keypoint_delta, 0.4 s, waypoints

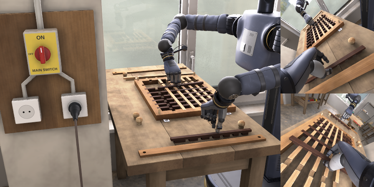R 181 559 1510, 10 99 -1, 22 -4 -98, 2, tips 15 35 124, 16 58 125, 6 45 63, -10 43 56, -22 42 51. L 270 543 1018, 0 100 0, 19 0 -98, 10, tips 15 -29 124, 15 -65 125, 6 -43 74, -10 -40 66, -21 -39 60. Base. Camera 587, -1 37 93, 100 2 0

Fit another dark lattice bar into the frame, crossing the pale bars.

R508504501485500491483501500t500514495i502486495m500500501r500500500l501499501 L500500500501500496499500504t500500500i500501500m500500500r500500500l500500500 B500500500
